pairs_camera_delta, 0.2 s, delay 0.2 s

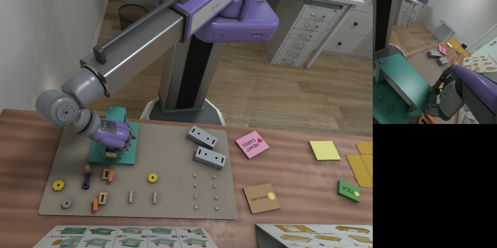R -200 59 725, -17 56 81, 97 -6 25, 6, tips 17 30 104, 18 67 105, 6 36 86, -9 32 78, -18 32 70. Base. Camera 766, 18 -57 -81

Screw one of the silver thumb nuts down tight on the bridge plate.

position x=-2 y=-1 z=+1 rotation rx=-6.4 ry=+19.8 rz=+28.3 grip=-2 thumb thumb_x=+0 thumb_y=+0 thumb_z=-1 index index_x=+0 index_y=-3 index_z=-1 middle middle_x=+0 middle_y=+0 middle_z=+0 ring ring_x=+0 ring_y=+0 ring_z=-1 little little_x=+0 little_y=+0 little_z=+1 | base forward=+0 left=+0 turn_left=+0.0
